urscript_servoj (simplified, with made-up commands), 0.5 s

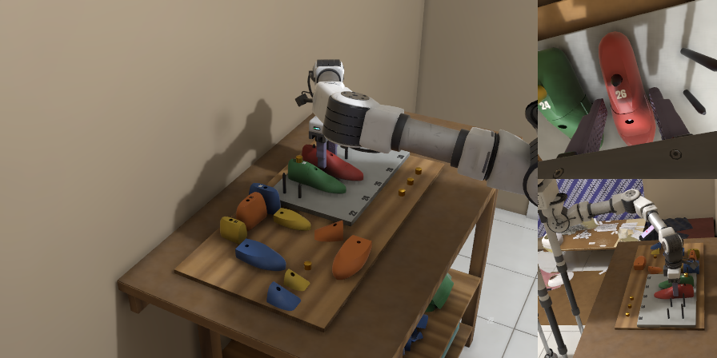R joints -10 98 104 78 80 80 -62, 773 -274 63, 0 2 -100, -6 -100 -2, 49. Torso joints 631. Base. Camera 199 1065 928, 41 -74 -54, -89 -46 -4
servoj([-0.1813, 1.7063, 1.8071, 1.3662, 1.3898, 1.3880, -1.0894])
rq_move(141)
set_torso([0.631])
set_base([0.000, 0.000, 0.0000])

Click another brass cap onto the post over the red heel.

servoj([-0.2021, 1.7626, 1.7692, 1.4117, 1.3566, 1.4256, -1.1123])
rq_move(194)
